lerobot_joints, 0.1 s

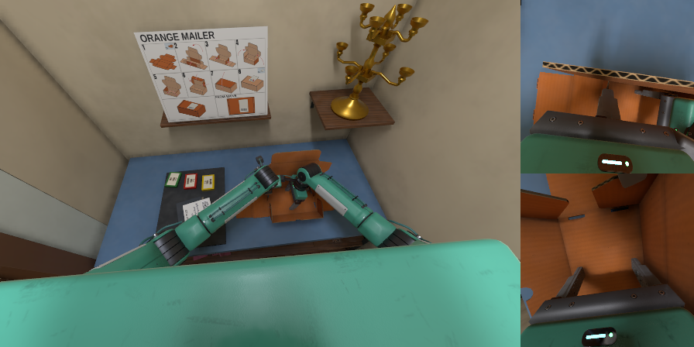R joints 20 25 -40 80 45 -76 -64, 530 -181 877, -1 24 -97, 100 4 0, 90. L joints 28 1 -57 78 8 -75 58, 566 -77 944, 38 -10 -92, 0 -99 11, 0. Torso joints 923. Base. Head -5 56. Camera 122 -7 1703, 56 -5 -83, -8 -100 0
{"right_j1.pos": 20.2, "right_j2.pos": 24.9, "right_j3.pos": -39.8, "right_j4.pos": 80.5, "right_j5.pos": 44.6, "right_j6.pos": -76.1, "right_j7.pos": -64.0, "right_grip.pos": 81, "left_j1.pos": 27.9, "left_j2.pos": 1.4, "left_j3.pos": -57.3, "left_j4.pos": 78.3, "left_j5.pos": 8.4, "left_j6.pos": -75.5, "left_j7.pos": 58.2, "left_grip.pos": 0, "t1.pos": 923.3, "forward.pos": 0.0, "left.pos": 0.0, "turn_left.pos": 0.0, "pan.pos": -4.7, "tilt.pos": 55.6}

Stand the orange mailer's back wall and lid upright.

{"right_j1.pos": 19.6, "right_j2.pos": 24.5, "right_j3.pos": -40.0, "right_j4.pos": 79.2, "right_j5.pos": 44.1, "right_j6.pos": -74.0, "right_j7.pos": -64.8, "right_grip.pos": 81, "left_j1.pos": 27.8, "left_j2.pos": 1.2, "left_j3.pos": -57.4, "left_j4.pos": 77.7, "left_j5.pos": 8.7, "left_j6.pos": -75.4, "left_j7.pos": 58.0, "left_grip.pos": 0, "t1.pos": 921.9, "forward.pos": 0.0, "left.pos": 0.0, "turn_left.pos": 0.0, "pan.pos": -4.8, "tilt.pos": 55.6}
